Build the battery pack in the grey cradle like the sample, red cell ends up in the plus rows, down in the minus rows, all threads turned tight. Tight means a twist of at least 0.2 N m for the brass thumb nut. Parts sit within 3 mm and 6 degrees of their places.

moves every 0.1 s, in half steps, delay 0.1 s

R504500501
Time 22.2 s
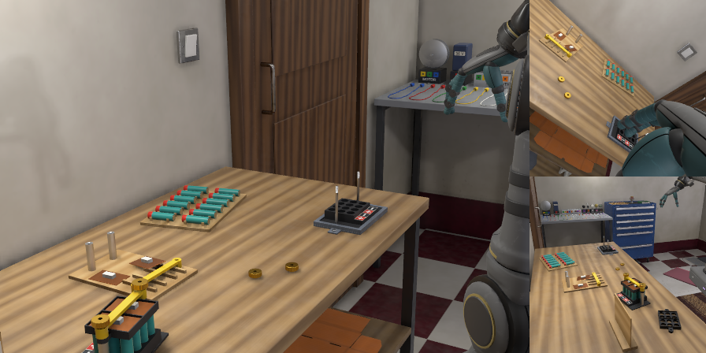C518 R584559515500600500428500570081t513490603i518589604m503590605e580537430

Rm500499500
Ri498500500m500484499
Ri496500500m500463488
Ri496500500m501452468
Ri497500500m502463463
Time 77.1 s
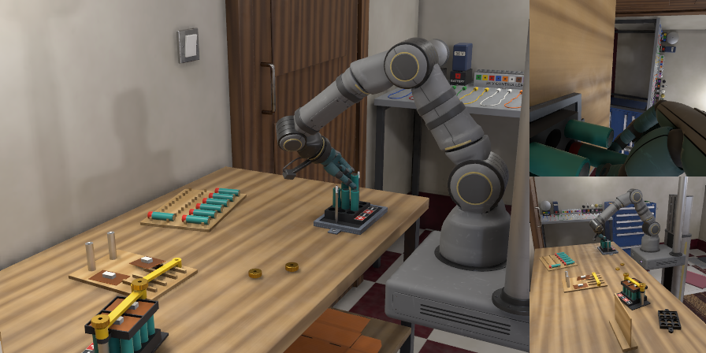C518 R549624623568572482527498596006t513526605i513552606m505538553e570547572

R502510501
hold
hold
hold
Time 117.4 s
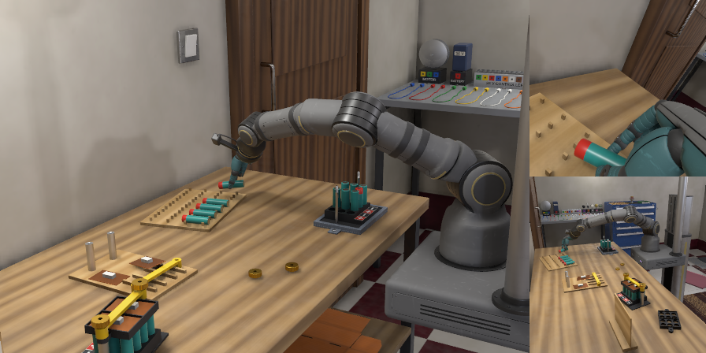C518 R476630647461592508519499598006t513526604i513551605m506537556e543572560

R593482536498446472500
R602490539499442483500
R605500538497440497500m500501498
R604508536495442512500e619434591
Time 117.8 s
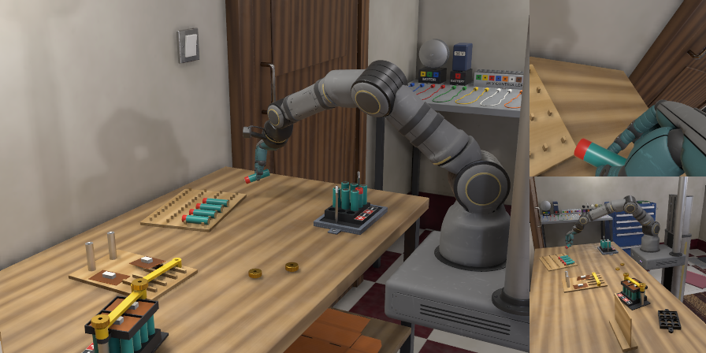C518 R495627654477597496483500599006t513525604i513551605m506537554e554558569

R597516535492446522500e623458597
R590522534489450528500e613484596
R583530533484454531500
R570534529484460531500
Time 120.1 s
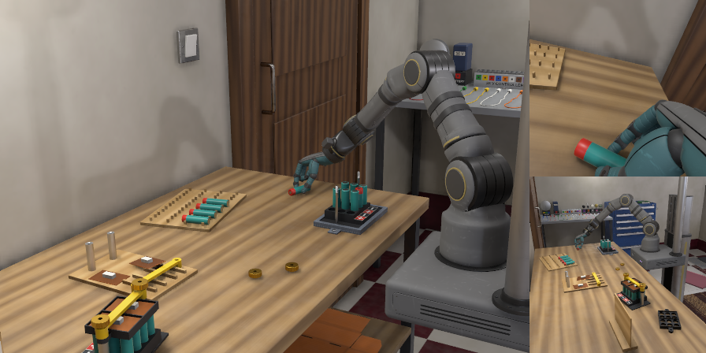C518 R519640662461587469438500579008t512525604i513552605m506538553e585556600

R498500499508500491500t500497500i500502500
R497496497513498482500t500493500i500508500m500500502
R497496497518500476500t500494500i500508500m500499506
R495494496521500473500m500498506
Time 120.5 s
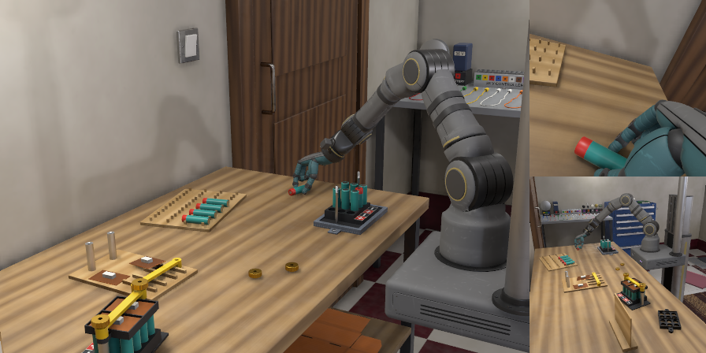C518 R520640662465590472438500579013t512521604i513555605m506538553e584555599

R495494496522500472500m500499506
R495494496522500472500m499500505
R494496498522500472500
R496496499522500472500
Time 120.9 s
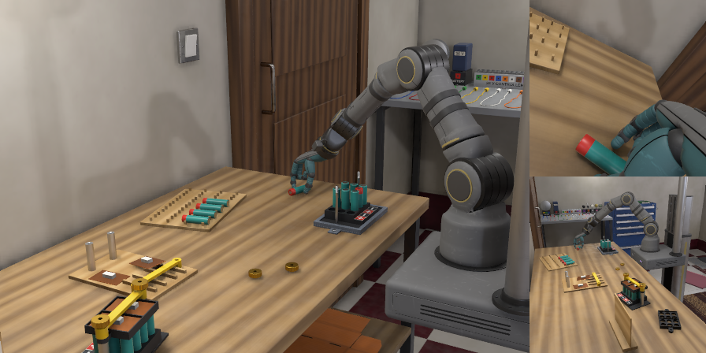C518 R519639662481597484438500578019t512517604i513562606m506536560e579552593

R495496496524500470500
R495496496524500470500
R494496495524500470500
R494498495522500472500
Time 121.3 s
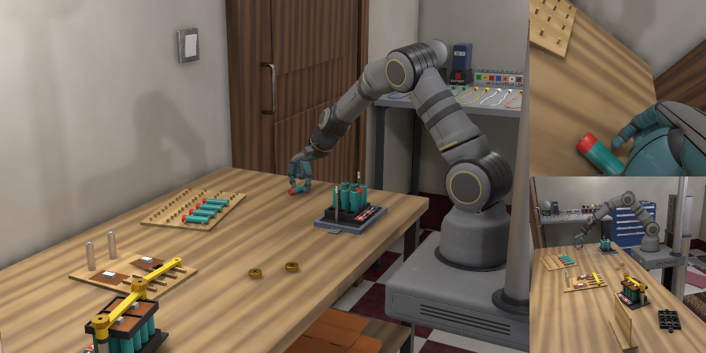C518 R519639662498600498438500579020t512517604i513562606m505536562e572551585

R491500495522500472500
R488502492522500472500
R487502491524500470500
R485502490524500470500
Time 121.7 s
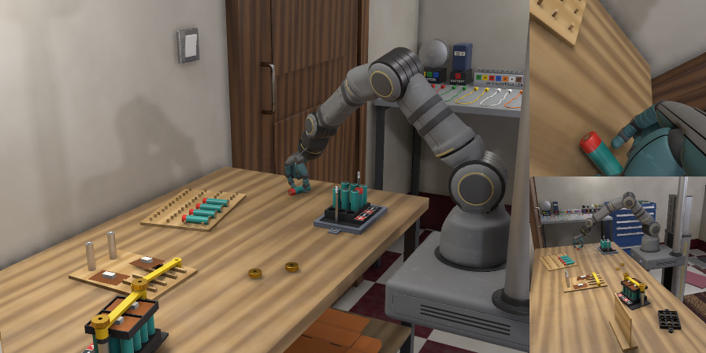C518 R519639661513599510438500579020t512517604i513562606m505536562e562554577

R485502490524500470500
R485504490522500472500
R485504490522500472500
R485506490524500473500
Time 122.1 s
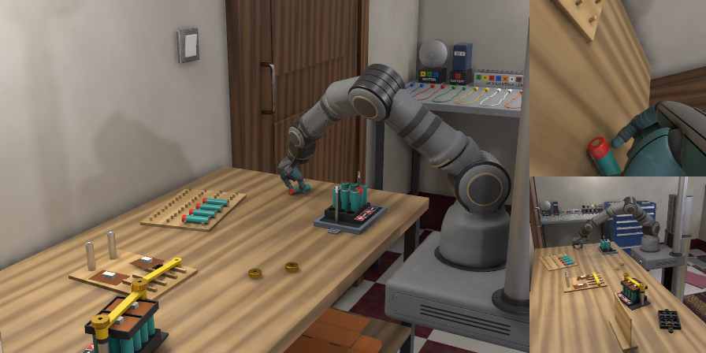C518 R516639660532591525438500579020t512517604i513562606m505536562e551561566

R485506490525500471500
R485506490522498472500
R488504489521498473500
R491504492517500478500
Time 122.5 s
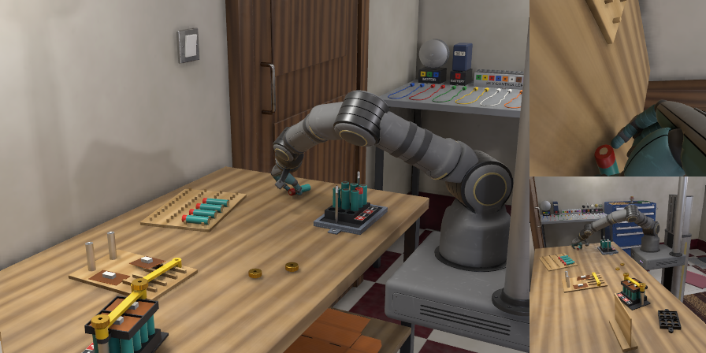C518 R514640658547580537438500578020t512517604i513562606m505536562e543572556

R494502495514500483500
hold
R497500500
hold
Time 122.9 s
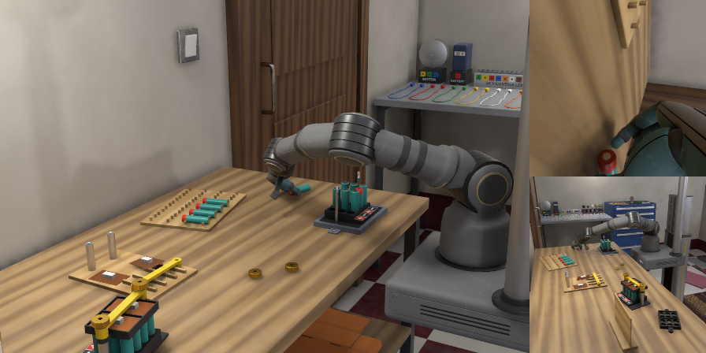C518 R513640657555571544437500578020t512517604i513562606m505536562e540579552

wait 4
R502500501
hold
R503500503
hold
R502500501
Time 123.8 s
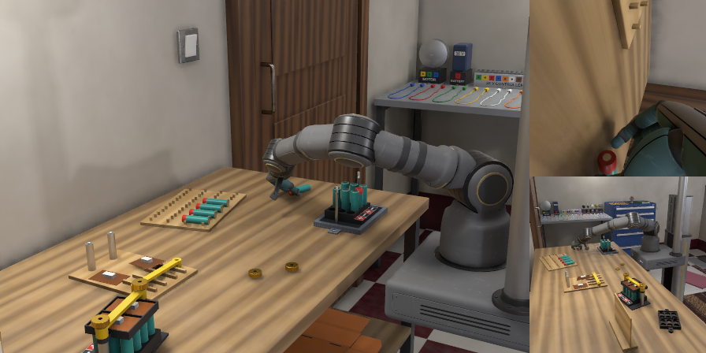C518 R513640657555571544437500578020t512517604i513562606m505536562e540580552

hold
Rt501503500i500497500
Rt501505500i500494500
hold
Rt500504500i500494500
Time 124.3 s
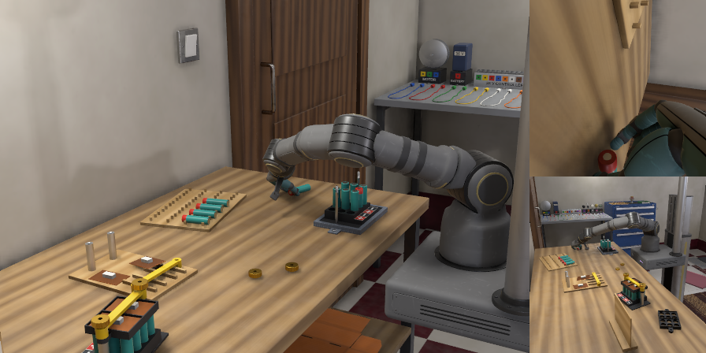C518 R513640657555571544437500578017t513519604i513560606m505536562e540580552

Rt500504500i500494500
Ri500494500
Rt500504500i500494500
Rt500504500i501493500
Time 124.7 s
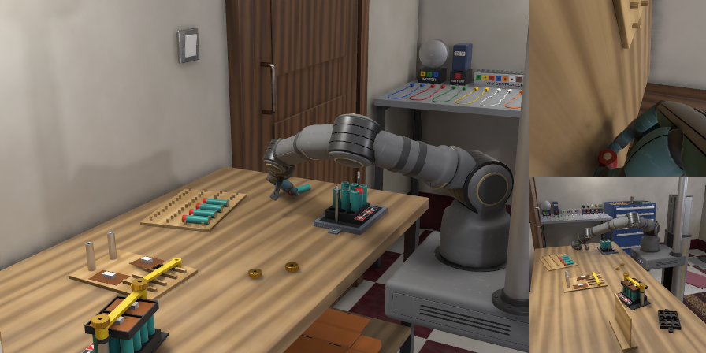C518 R513640657555571544437500578008t513523604i513553606m505536562e540580552

Rt500502500i500496499
Rt500506498i501493497m500500499
Rt501510496i502489495m500500497
Rt501511496
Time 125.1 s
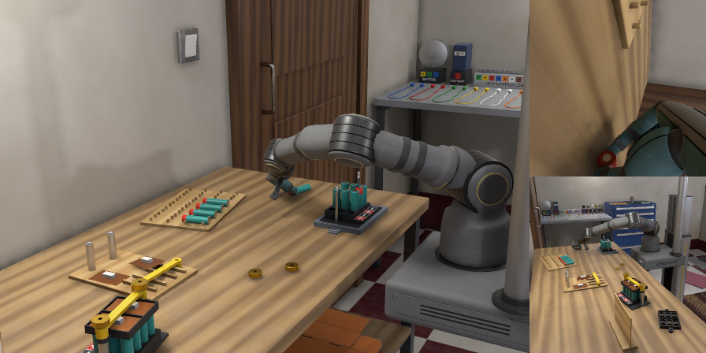C518 R513640657555571544437500578007t513524605i513550605m505536562e540580552

R502498501499500502500t501512497i502489497
R502492501493500508500i501490497m500500497
R503484503484500518500
R506474505474500533500i501489496
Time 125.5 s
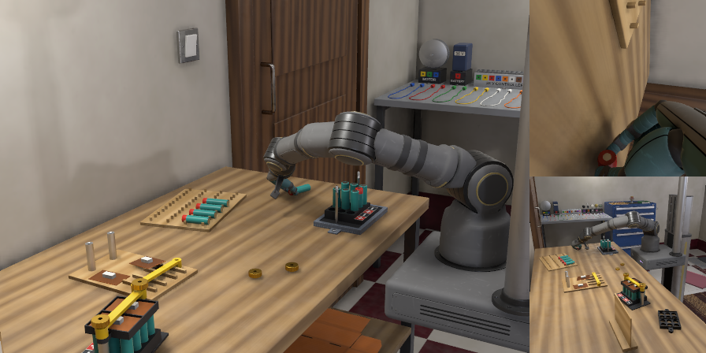C518 R513639657553573543437500578006t513524604i513550606m505537558e540579552

R509468505465500543500m500500497
R510464506459500549500
R509464508458500551500
R508466509458500554500m500500498
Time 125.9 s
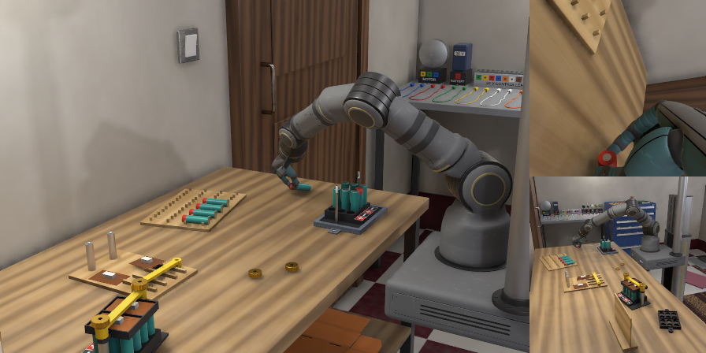C518 R514635657532591526438500578006t513524604i513550605m505537555e549563561

R509468508458500554500
R509472508458500554500
R508474507457500552500m500501499e580472570
R508472507457500552500e568486562
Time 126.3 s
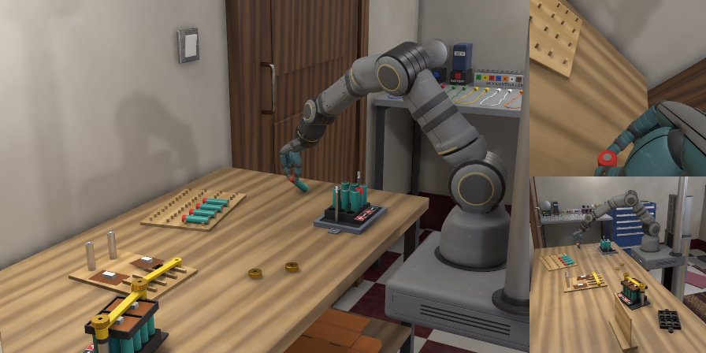C518 R514631658506600505438500578006t513524604i513550605m505537554e566550576

R509466505457500552500e559494551
R514450496461496551500e555492535
R519430485465492543500
R527404463475484531500
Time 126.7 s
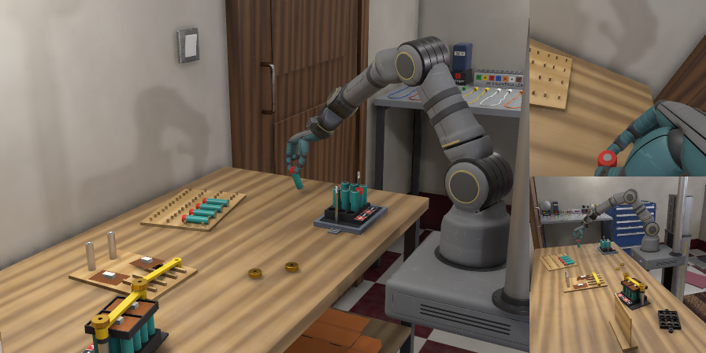C518 R515625658475595480438500578007t513524604i513550605m505538553e577548585

R537388442483478520500
R549388420485472514500
R557404404485468511500
R568438389482462511500
